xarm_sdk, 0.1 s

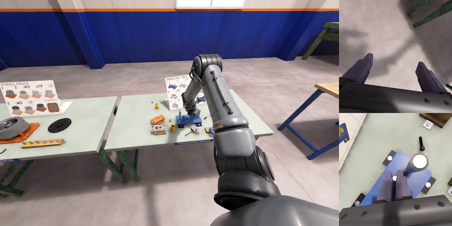R 186 -800 942, -19 -46 -87, -93 37 0, 11. L 503 96 843, 23 -25 -94, -36 -92 16, 94. Base. Head -73 43. Camera 184 -79 1605, 21 -70 -68, -96 -29 0
right.set_servo_cartesian([186.4, -799.6, 941.6, 180.0, -30.0, -111.8])
right.set_gripper_position(96)
left.set_servo_cartesian([502.8, 96.1, 843.2, 170.5, -17.4, -18.4])
left.set_gripper_position(850)
base.move(0.0, 0.0, 0.0)
head.move(-73.2, 43.1)

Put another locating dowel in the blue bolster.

right.set_servo_cartesian([186.6, -799.5, 940.0, 180.0, -30.0, -111.9])
right.set_gripper_position(0)
left.set_servo_cartesian([502.9, 95.9, 843.3, 170.5, -17.4, -18.4])
base.move(-0.1, -0.1, 0.0)
head.move(-73.1, 43.1)
